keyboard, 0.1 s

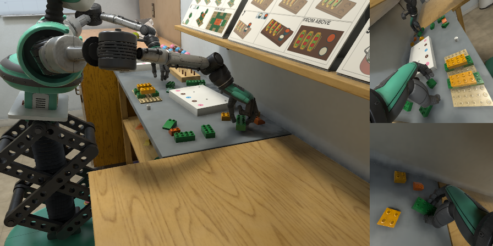R 190 411 957, 2 100 -1, 98 -2 -19, 31, tips 15 21 124, 24 67 126, 6 66 125, -10 40 66, -22 39 59. L -125 372 1392, -1 100 -2, -63 1 78, 52, tips 15 -13 124, 23 -80 125, 6 -80 125, -10 -41 63, -22 -40 56. Base. Camera 1267, -1 40 91, 100 1 0

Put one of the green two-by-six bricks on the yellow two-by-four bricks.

R> a18 r7 w18 q1 x18 thumb 1 15 -5 index -1 -6 -2 middle 0 -7 -2 ring 0 0 -2 little 1 1 -2 L> d20 f3 w11 q6 little 1 0 2
